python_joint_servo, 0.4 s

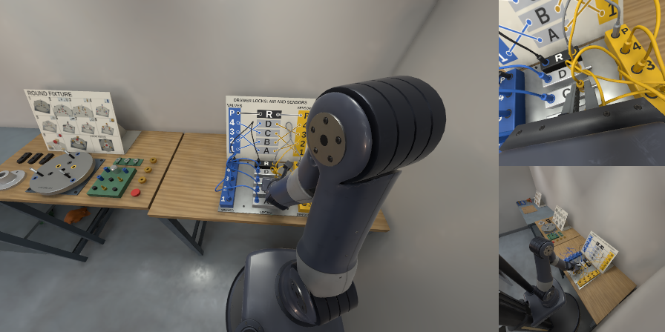R joints -22 24 133 -135 27 157, 429 72 68, 72 -6 -69, -8 -100 0, 13. Torso joints 503. Base. Camera 16 158 663, 63 4 -78, 6 -100 0
arm.servo_j([-0.383, 0.412, 2.319, -2.350, 0.465, 2.741])
arm.gripper.move(0.013)
torso.move(0.503)
base.move(0.000, 0.000, 0.000)

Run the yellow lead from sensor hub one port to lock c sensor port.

arm.servo_j([-0.387, 0.476, 2.323, -2.420, 0.515, 2.828])
arm.gripper.move(0.000)
